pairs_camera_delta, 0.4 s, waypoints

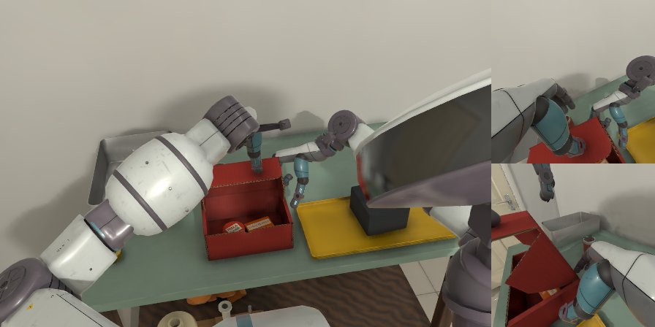R 89 84 1232, -31 95 9, -79 -31 52, 53, tips 22 7 153, 21 108 154, 9 54 93. L 20 -28 1089, 20 62 76, 15 75 -65, 70, tips 21 -13 153, 30 -103 154, 6 -103 154. Base. Camera 883, -7 -80 -60

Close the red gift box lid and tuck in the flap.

R: position x=+0 y=+0 z=+0 grip=+1 thumb thumb_x=+0 thumb_y=+0 thumb_z=+0 index index_x=+0 index_y=+0 index_z=+0 middle middle_x=+0 middle_y=+0 middle_z=+0 | L: position x=+8 y=+60 z=+5 rotation rx=-0.4 ry=+0.3 rz=+0.1 grip=+2 thumb thumb_x=+0 thumb_y=+0 thumb_z=+0 index index_x=+0 index_y=+0 index_z=+0 middle middle_x=+0 middle_y=+0 middle_z=+0 | base forward=+0 left=+0 turn_left=+0.0
